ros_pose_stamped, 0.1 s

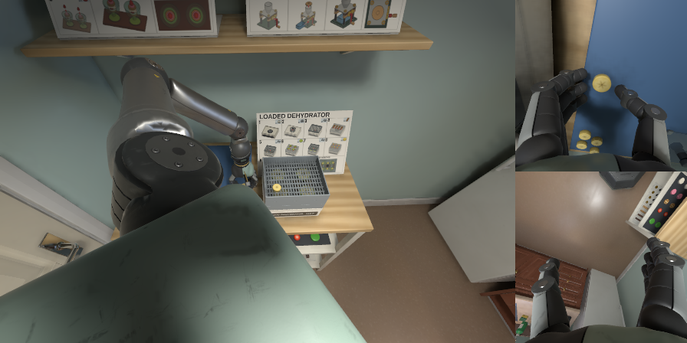R 489 -272 459, 0 0 -100, 0 100 0, 126, tips 0 -75 145, 23 74 147, 0 74 147, -23 74 147. L 312 526 40, 1 0 -100, -94 34 -1, 41, tips 0 30 145, 23 -29 147, 0 -29 147, -23 -29 147. Base. Head 58 52. Camera 94 65 783, 33 52 -79, 85 -53 0
right_pose: {position: {x: 0.4891, y: -0.2717, z: 0.4593}, orientation: {x: 0.000, y: -1.000, z: 0.000, w: 0.001}}
right_gripper: {position: 0.1261}
right_thumb: {thumb_x: 0.0000, thumb_y: -0.0753, thumb_z: 0.1451}
right_index: {index_x: 0.0230, index_y: 0.0736, index_z: 0.1467}
right_middle: {middle_x: 0.0000, middle_y: 0.0736, middle_z: 0.1467}
right_ring: {ring_x: -0.0230, ring_y: 0.0736, ring_z: 0.1467}
left_pose: {position: {x: 0.3116, y: 0.5263, z: 0.0403}, orientation: {x: -0.573, y: 0.819, z: -0.002, w: 0.002}}
left_gripper: {position: 0.0414}
left_thumb: {thumb_x: 0.0000, thumb_y: 0.0302, thumb_z: 0.1447}
left_index: {index_x: 0.0230, index_y: -0.0288, index_z: 0.1467}
left_middle: {middle_x: 0.0000, middle_y: -0.0288, middle_z: 0.1467}
left_ring: {ring_x: -0.0230, ring_y: -0.0289, ring_z: 0.1467}
base: {forward: 0.0000, left: 0.0000, turn_left: 0.000}
head: {pan: 1.008, tilt: 0.910}

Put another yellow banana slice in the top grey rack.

right_pose: {position: {x: 0.4895, y: -0.2714, z: 0.4592}, orientation: {x: 0.000, y: -1.000, z: 0.000, w: 0.001}}
left_pose: {position: {x: 0.3122, y: 0.5265, z: 0.0271}, orientation: {x: -0.573, y: 0.819, z: -0.003, w: 0.003}}
left_gripper: {position: 0.0394}
left_thumb: {thumb_x: 0.0000, thumb_y: 0.0292, thumb_z: 0.1447}
left_index: {index_x: 0.0230, index_y: -0.0268, index_z: 0.1467}
left_middle: {middle_x: 0.0000, middle_y: -0.0268, middle_z: 0.1467}
left_ring: {ring_x: -0.0230, ring_y: -0.0269, ring_z: 0.1467}
